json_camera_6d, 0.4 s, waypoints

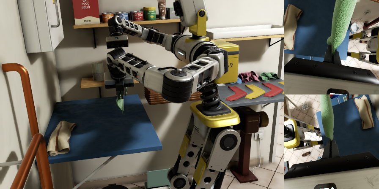R -116 -180 1460, 13 96 -25, -99 12 -6, 3. L -89 5 1185, 0 66 75, 99 -9 8, 4. Base. Camera 588, -5 -95 -31
{"right": {"position": [-0.116, -0.180, 1.460], "rotation": [0.031, -0.256, -0.966, -0.991, 0.115, -0.062], "gripper": 0.003}, "left": {"position": [-0.089, 0.005, 1.185], "rotation": [-0.117, -0.748, 0.654, 0.993, -0.087, 0.078], "gripper": 0.004}, "base": [0.000, 0.000, 0.000]}

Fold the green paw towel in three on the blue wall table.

{"right": {"position": [-0.107, -0.139, 1.475], "rotation": [0.059, -0.279, -0.958, -0.992, 0.092, -0.088], "gripper": 0.004}, "left": {"position": [-0.069, -0.014, 1.168], "rotation": [-0.134, -0.631, 0.764, 0.991, -0.093, 0.096], "gripper": 0.005}, "base": [0.000, 0.000, 0.000]}
